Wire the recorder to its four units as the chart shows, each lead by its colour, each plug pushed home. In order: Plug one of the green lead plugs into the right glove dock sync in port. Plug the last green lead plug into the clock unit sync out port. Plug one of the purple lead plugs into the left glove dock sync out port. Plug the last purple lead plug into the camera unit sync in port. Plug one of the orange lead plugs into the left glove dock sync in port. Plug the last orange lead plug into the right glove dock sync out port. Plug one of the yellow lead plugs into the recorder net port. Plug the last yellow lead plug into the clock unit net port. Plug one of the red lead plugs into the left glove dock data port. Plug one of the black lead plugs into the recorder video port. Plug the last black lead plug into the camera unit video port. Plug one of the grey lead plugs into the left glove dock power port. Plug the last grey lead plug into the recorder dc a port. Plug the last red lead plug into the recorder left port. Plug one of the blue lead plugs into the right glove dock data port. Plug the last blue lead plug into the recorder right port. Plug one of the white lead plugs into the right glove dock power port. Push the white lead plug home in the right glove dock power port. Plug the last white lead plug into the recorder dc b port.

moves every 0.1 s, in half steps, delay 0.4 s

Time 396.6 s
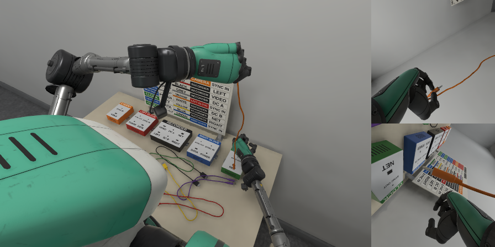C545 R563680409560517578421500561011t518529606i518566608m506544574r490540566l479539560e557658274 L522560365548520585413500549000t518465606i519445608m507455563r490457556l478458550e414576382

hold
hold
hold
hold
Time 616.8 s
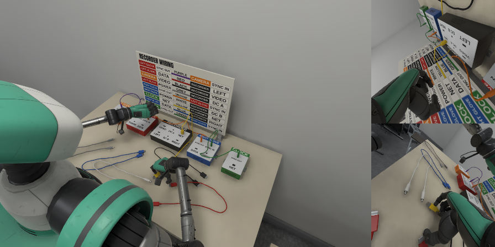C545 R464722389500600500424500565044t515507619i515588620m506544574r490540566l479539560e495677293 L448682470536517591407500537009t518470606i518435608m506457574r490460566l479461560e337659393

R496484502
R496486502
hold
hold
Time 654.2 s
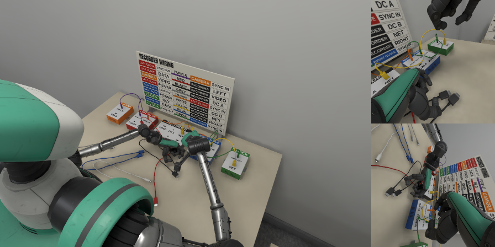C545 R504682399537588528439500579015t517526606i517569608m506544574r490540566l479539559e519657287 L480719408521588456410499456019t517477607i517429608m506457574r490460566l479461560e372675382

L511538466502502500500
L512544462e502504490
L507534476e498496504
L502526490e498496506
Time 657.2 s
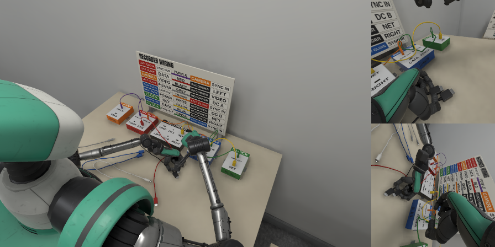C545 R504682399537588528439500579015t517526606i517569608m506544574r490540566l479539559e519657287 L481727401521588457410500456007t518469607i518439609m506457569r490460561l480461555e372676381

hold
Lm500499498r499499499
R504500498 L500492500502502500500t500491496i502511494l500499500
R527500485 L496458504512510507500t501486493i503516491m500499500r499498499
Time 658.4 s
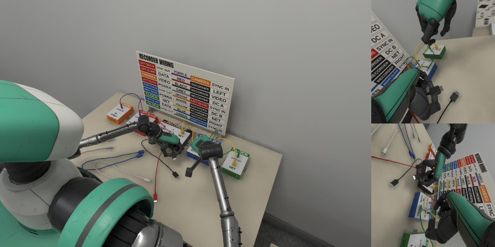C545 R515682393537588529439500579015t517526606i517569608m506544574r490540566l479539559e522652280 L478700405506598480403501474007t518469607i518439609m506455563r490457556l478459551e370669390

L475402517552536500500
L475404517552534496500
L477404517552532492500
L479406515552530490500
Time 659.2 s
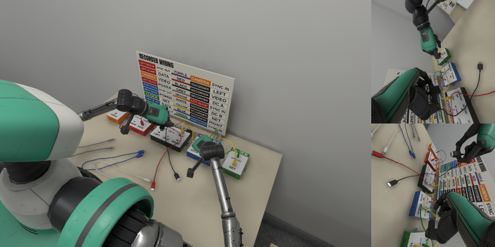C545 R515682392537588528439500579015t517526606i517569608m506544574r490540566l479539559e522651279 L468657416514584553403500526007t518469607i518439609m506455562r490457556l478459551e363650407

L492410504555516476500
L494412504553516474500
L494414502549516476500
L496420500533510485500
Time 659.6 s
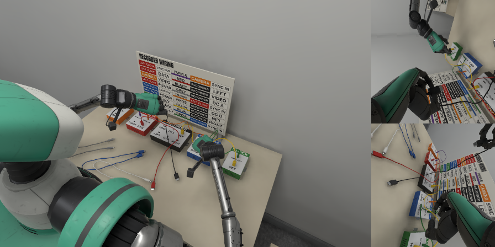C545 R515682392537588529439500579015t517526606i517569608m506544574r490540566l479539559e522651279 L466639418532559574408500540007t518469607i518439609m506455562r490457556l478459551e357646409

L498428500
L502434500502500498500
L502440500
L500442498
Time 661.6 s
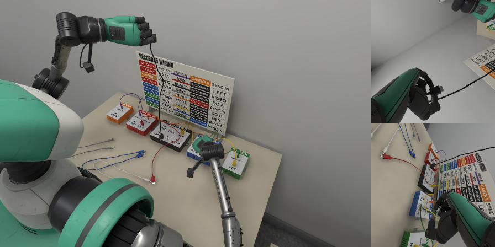C545 R515682392537588528439500579015t517526606i517569608m506544574r490540566l479539559e522651279 L466564419548521585413499549007t518469607i518439609m506455562r490457556l478459551e369610417

hold
hold
L500500500
hold
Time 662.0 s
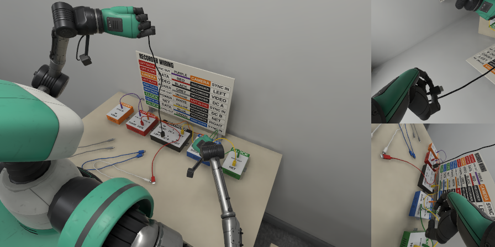C545 R515682392537588528439500579015t517526606i517569608m506544574r490540566l479539559e522651279 L465560419548521585413500549007t518469607i518439609m506455562r490457556l478459551e371606417

hold
L476502505502512498500
L450506510506522496500t502484492i503517489l500500499
L433508515508526494500t502485493i503516490
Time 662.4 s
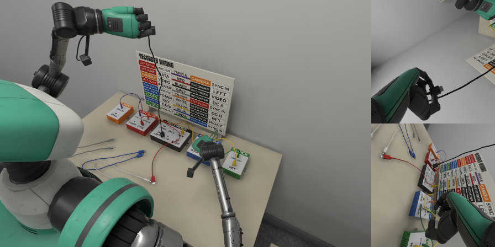C545 R515682392537588528439500579015t517526606i517569608m506544574r490540566l479539559e522651279 L465560419548521585413500549007t518469607i518439609m506455562r490457556l478459551e371607417

L433508515508526494500t502486493
L435508513506526494500t501487493i503515491
L435508513506526494500
L421506517506526494500i503514492
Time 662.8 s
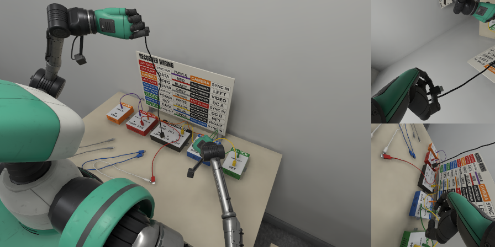C545 R515682392537588529439500579015t517526606i517569608m506544574r490540566l479539559e522651279 L460560420556517581418500557007t518469607i518439609m506455562r490457556l478458551e366610418

L403506520506526494500t500488494
L385506523506528494500
L375508527506528492500t499488494
L373508527506526492500
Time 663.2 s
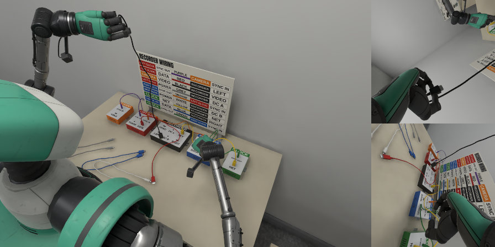C545 R515682392537588529439500579015t517526606i517569608m506544574r490540566l479539559e522651279 L447562423571511570430500571007t519469607i518439609m506455562r490457556l478459550e352621416

L375508527504526492500
L377506527504526494500
L375508527504526494500
L375508527504526492500
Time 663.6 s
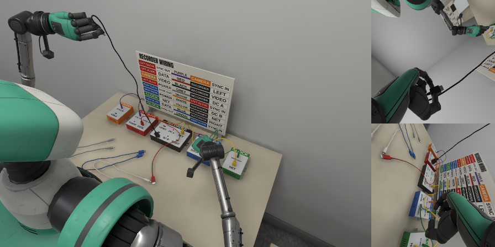C545 R515682392537588529439500579015t517526606i517569608m506544574r490540566l479539559e522651279 L424563427583504556444500583007t519469607i519439609m506455562r490457556l478459550e340631411

L377508525504526492500
L397508522504526492500e492486502
L417506516502526492500e494482504
L433506513502528492500e500480508
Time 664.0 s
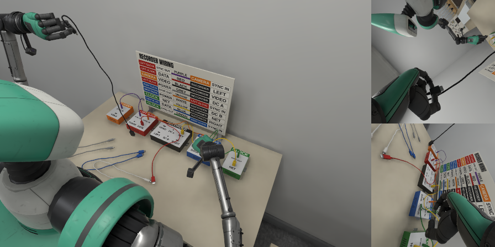C545 R515682392537588529439500579015t517526606i517569608m506544574r490540566l479539559e522651279 L399564432592497540460500592007t518469607i519439609m506455562r490457556l478459550e337638407

L437512513502528492500
L437532515502526492500
L439554513500524492500
L452570510500520494500e481522483
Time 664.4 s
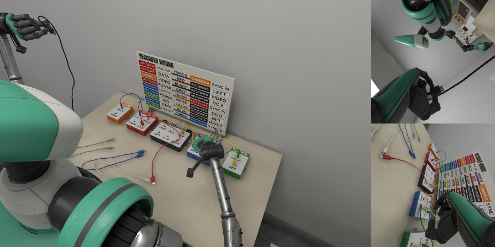C545 R515682392537588529439500579015t517526606i517569608m506544574r490540566l479539559e522651279 L377565436597489520480500598007t518469607i519439609m506455562r490457556l478459550e336635408

L468574507500514496500e452526464
L484574503e442526455
L494574500500504500500e452528458
L500574500e462528458
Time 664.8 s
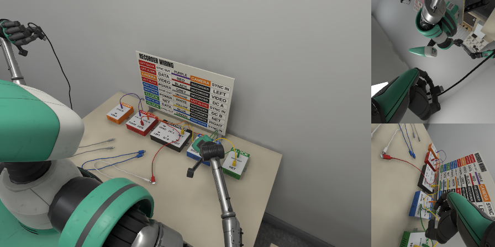C545 R515682392537588528439500579015t517526606i517569608m506544574r490540566l479539559e522651279 L366575438598483504496500600007t518469607i519439609m506455562r490457556l478459550e336637407

L502574500e462522458
L500572500e458512458
L504574502e462508460
L530580509e497526480
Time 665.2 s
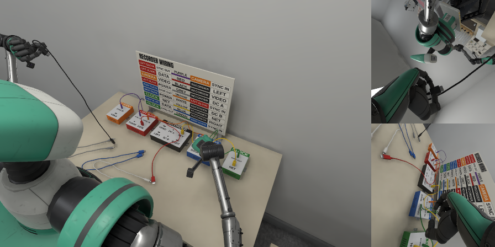C545 R515682392537588528439500579015t517526606i517569608m506544574r490540566l479539559e522651279 L364588439598482500499500600007t518469607i519439609m506455562r490457556l478459550e327641401

L561586519500498502500
L585586526500496504500
L593582528500492506500
L595574526500488508500
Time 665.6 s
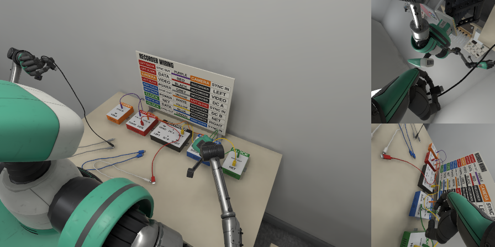C545 R515682392537588528439500579015t517526606i517569608m506544574r490540566l479539559e522651279 L364604439598482500500500600007t518469607i519439609m506455562r490457556l478459550e319645392

L597570526500484510500e526526495
L597566526500482510500e524522497
L599568528497480512500t502488494i502513492e526522497
L599570528497478514500e526526495
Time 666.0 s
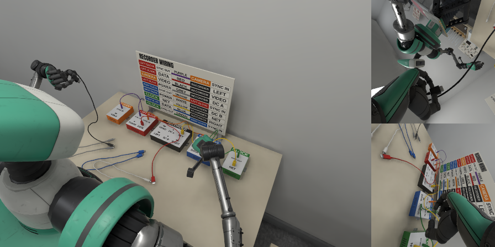C545 R515682393537588528439500579015t517526606i517569608m506544574r490540566l479539559e522651279 L382621444599484504496500600007t518469607i519439609m506455562r490457556l478459550e326653392

L597570530497474514500e524524493
L593574528495472516500
R496498508504500498500 L591576526493470516500
R480502545517494481500 L589580526493466518500
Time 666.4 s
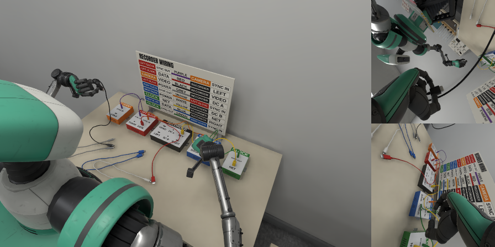C545 R515682392537588528439500579015t517526606i517569608m506544574r490540566l479539559e522651279 L402636450598492516484500599007t518469607i520439609m506455562r490457556l478459550e332658391

R462502588532488463500 L587582526491464518500
R451500616540484454500 L587584528489462520500
R449500622544484454500 L587584528487460519500e524518489
R451502620548484454500 L589580528487458519500
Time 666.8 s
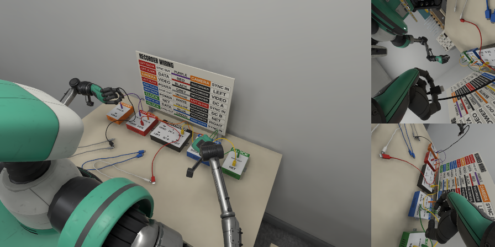C545 R514682396541585533438500579015t517526606i517569608m506544574r490540566l479539559e521653281 L423654456593505537463500593007t519469607i521439609m506455562r490457556l478459550e339665388

R453504610546484458500 L583572526485460517500
R467502571531490471500 L555546516489474512500
L522518507496488504500
hold
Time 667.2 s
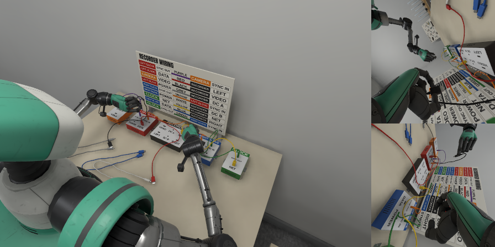C545 R506682421559556558430500571015t517526606i517569608m506544574r490540566l479539559e511665295 L441672462578520559440500580007t519469607i521440609m506455562r490457556l478459550e344669386

hold
hold
hold
hold
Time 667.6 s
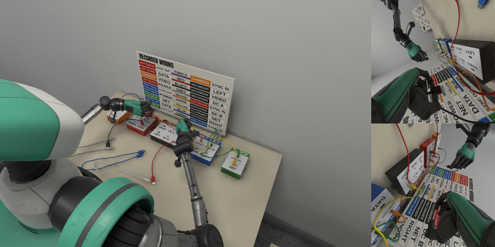C545 R502682431562540567427500568015t517526606i517569608m506544574r490540566l479539559e506669301 L447679465570526567431500572007t519469607i521440609m506455562r490457556l478459550e348670386

R484510547519494483500 L537530514492482508500
R466522591537488470500 L573560525483464515500
R458546596539486468500 L589570528479458515500
R469560573531490475500 L573560527483462511500
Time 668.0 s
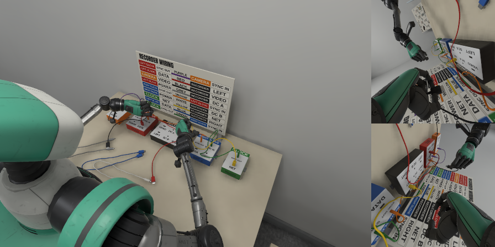C545 R502681430562540567427500568015t517526606i517569608m506544574r490540566l479539559e506669300 L447678464570526567431500572007t519469607i521440609m506455562r490457556l478459550e348670386

R480546537519494487500 L545534514490476508500
R487520511 Lt502488494
R496500498
R500498498500500498500
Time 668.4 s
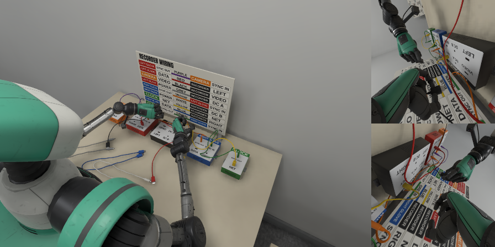C545 R496688448562511578422500562015t517526606i517569608m506544574r490540566l479539559e489676311 L461691470549540578415500553007t519469607i521440609m506455562r490457556l478459550e359671388

hold
hold
hold
L500500500
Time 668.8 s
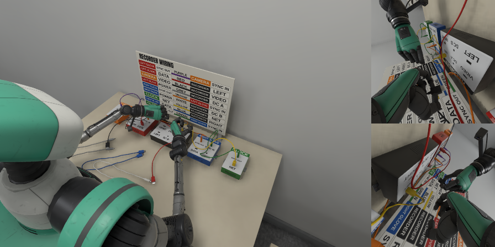C545 R495690449561507579421499561015t517526606i517569608m506544574r490540566l479539559e485677313 L463693470545542579413500550007t519469607i521439609m506455562r490457556l478459550e362671388

R500498500
hold
hold
hold
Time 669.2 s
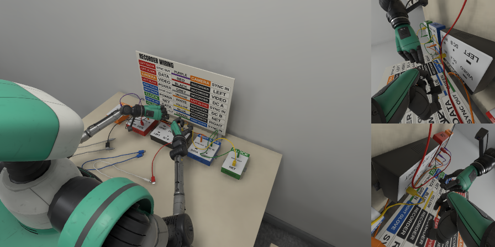C545 R495690449561507579421500561015t517526606i517569608m506544574r490540566l479539559e485677313 L463693471545542579413500550007t519469607i521439609m506455562r490457556l478459550e362671388

R500500500 L498532492502500494500
L497564488503498488500
L497574488503498488500
L498554494502498492500
L500538496500500496500t499488494
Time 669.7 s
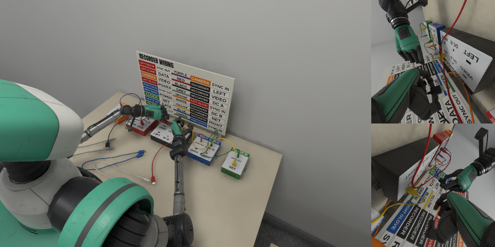C545 R495690449561507579421500561015t517526606i517569608m506544574r490540566l479539559e485677313 L463694470545541579413501550007t519469607i521439609m506455562r490457556l478459550e362671388

L500524498498500496500
L498512500
hold
hold
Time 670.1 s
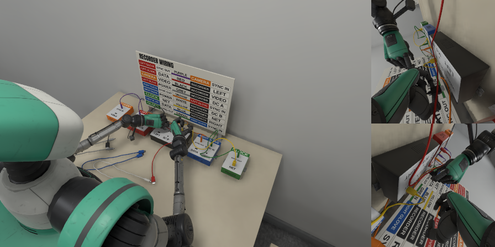C545 R495690449561507579421500561015t517526606i517569608m506544574r490540566l479539559e485677313 L463707469547538580413505549007t519469607i521439609m506455562r490457556l478459550e364675383

hold
L500500500494500500500
L500502500490500500500
L500504500
L500506500
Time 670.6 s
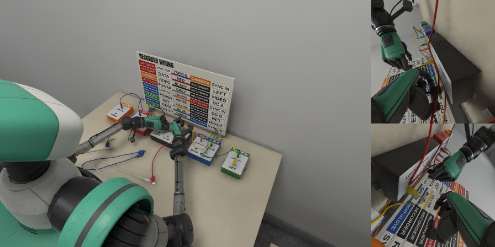C545 R495690449561507579421500561015t517526606i517569608m506544574r490540566l479539559e485677313 L463708469547538580413507548007t518469607i521439609m506455562r490457556l478459550e365675382

L500508500
L500510500
hold
hold
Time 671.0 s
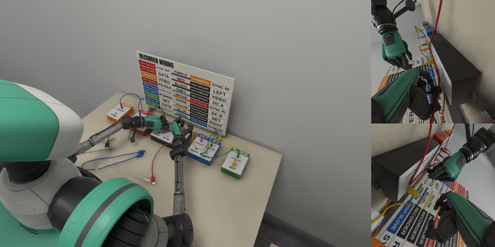C545 R495690449561507579421500561015t517526606i517569608m506544574r490540566l479539559e485677313 L463709469547541578413509548007t518469607i521439609m506455562r490457556l478459550e365674383

hold
hold
hold
L500502500
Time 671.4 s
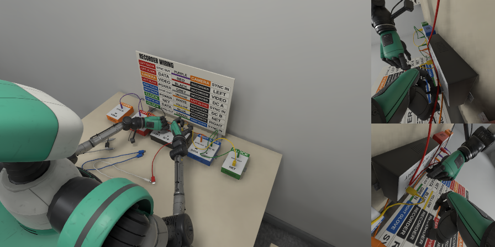C545 R495690449561507579421500561015t517526606i517569608m506544574r490540566l479539559e485677313 L463710469547541578413509548007t517469607i521439609m506455562r490457556l478459550e366675383

Lt502488493i500514492
L500504500496500496500t503483490i501519488
L498506502494500490500t503482490
L498508502496500490500
L500512500498500496500
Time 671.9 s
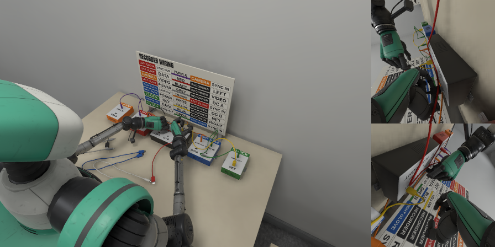C545 R495690449561507579421500561015t517526606i517569608m506544574r490540566l479539559e485677313 L463710469547541578413509548007t517469607i521439609m506455562r490457556l478459550e366675383

L502514498i504520487
L500516498
L500518498
L500522500
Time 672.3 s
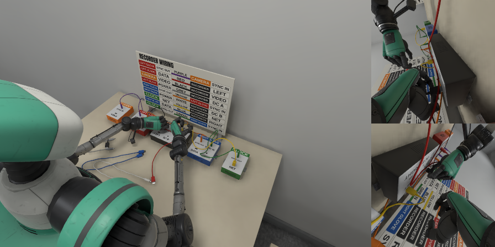C545 R495690449561507579421500561015t517526606i517569608m506544574r490540566l479539559e485677313 L462711469549541577413514548007t516469607i518439609m506455562r490457556l478459550e367675382

hold
hold
hold
L500512500494500494500
